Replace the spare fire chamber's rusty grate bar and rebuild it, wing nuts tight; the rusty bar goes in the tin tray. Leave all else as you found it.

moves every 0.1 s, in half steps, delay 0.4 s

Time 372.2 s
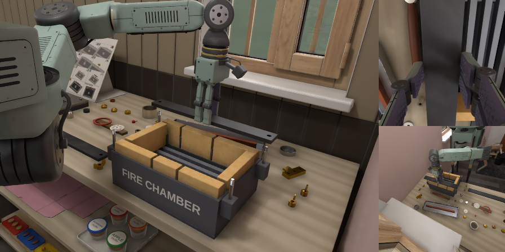C524 R516570429499600500442500418044e427521428

hold
hold
R499492499
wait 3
R499500499
R499508499
R499514499
R500514500
R500516500
R500520500
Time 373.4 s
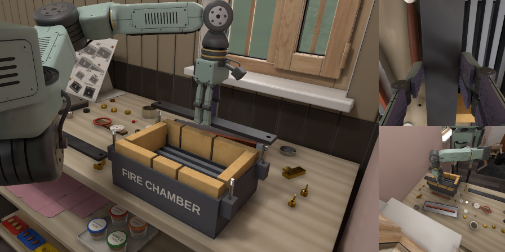C524 R516571429500600500442500418044e427521428

R499520499
R499516499
R499506499
hold
hold
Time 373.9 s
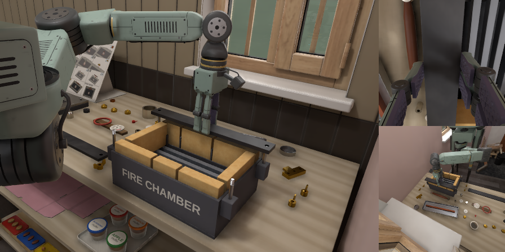C524 R516577429500600500442500418044e426524429

R500494500
hold
hold
hold
R500492500
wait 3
R499500499500500500511
hold
hold
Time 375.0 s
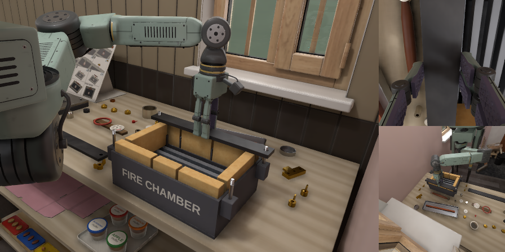C524 R516580429500600500442500418044e426526429

hold
hold
R500500500
hold
hold
hold
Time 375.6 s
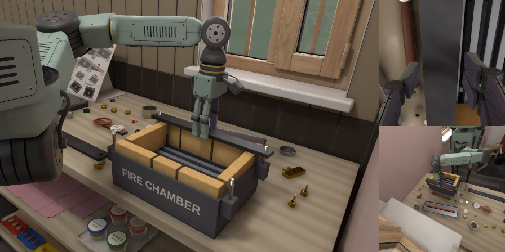C524 R516580429500600500442500418055e426526429

R500498500
R500484500
R499466501500500500507
R487442505
R471430511
R441450522
R413482531
R388508540500500500500
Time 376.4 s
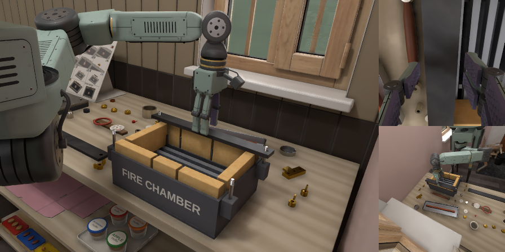C524 R516575429500600500442500418058e426524429

R377518543
R371522546
R373522545
R371524546
R375526545e413506438
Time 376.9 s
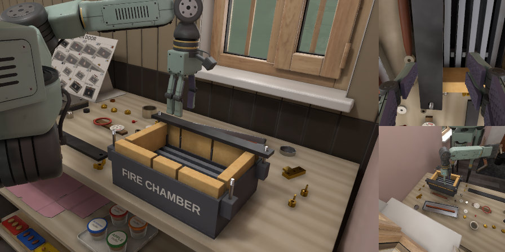C524 R496568436501600500442501418062e411523424

R374532546e419500432
R377534543e429514438
R374538543e436534445
R375538545e445534448
R374538546
